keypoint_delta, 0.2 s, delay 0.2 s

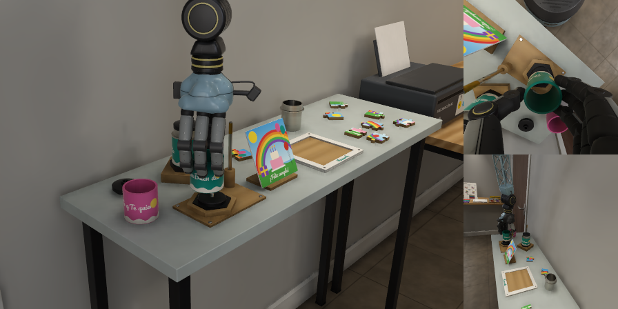R -41 438 990, 0 100 -5, -15 -5 -99, 62, tips 0 -40 176, 30 34 178, 0 45 178, -30 32 178. Camera 1398, 1 40 92, 100 -2 0

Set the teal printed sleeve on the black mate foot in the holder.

R511526503498500482502500511t500512498i500495499m500489499r500496499
